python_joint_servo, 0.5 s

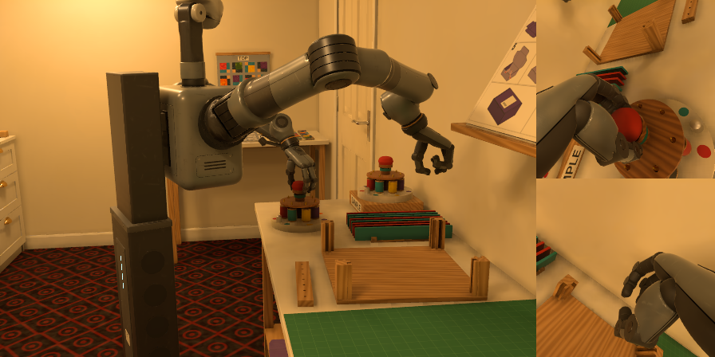R joints 118 93 -122 105 -101 53 -121, 569 -332 245, 0 0 -100, 94 -35 0, 5, tips 17 31 108, 25 61 109, 6 44 75, -13 41 66. L joints 73 87 -96 113 -54 34 121, 453 159 125, -1 0 -100, -29 96 0, 44, tips 16 -16 124, 26 -77 124, 6 -77 124, -13 -41 65. Torso joints 659. Base. Camera -430 -1401 560, 43 88 -22, 89 -45 -2
right.servo_j([2.060, 1.632, -2.128, 1.838, -1.765, 0.923, -2.118])
right.gripper.move(0.005)
right.move_thumb(0.017, 0.031, 0.108)
right.move_index(0.025, 0.061, 0.109)
right.move_middle(0.006, 0.044, 0.075)
right.move_ring(-0.013, 0.041, 0.066)
left.servo_j([1.278, 1.518, -1.676, 1.965, -0.946, 0.600, 2.117])
left.gripper.move(0.044)
left.move_thumb(0.016, -0.016, 0.124)
left.move_index(0.026, -0.077, 0.124)
left.move_middle(0.006, -0.077, 0.124)
left.move_ring(-0.013, -0.041, 0.065)
torso.move(0.659)
base.move(0.000, 0.000, 0.000)

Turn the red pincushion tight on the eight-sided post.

right.servo_j([2.062, 1.637, -2.127, 1.838, -1.763, 0.925, -2.124])
left.servo_j([1.279, 1.297, -1.610, 1.699, -0.803, 1.104, 1.438])
left.gripper.move(0.028)
left.move_thumb(0.018, -0.036, 0.120)
left.move_index(0.025, -0.067, 0.123)
left.move_middle(0.006, -0.067, 0.122)
left.move_ring(-0.013, -0.041, 0.059)
torso.move(0.657)
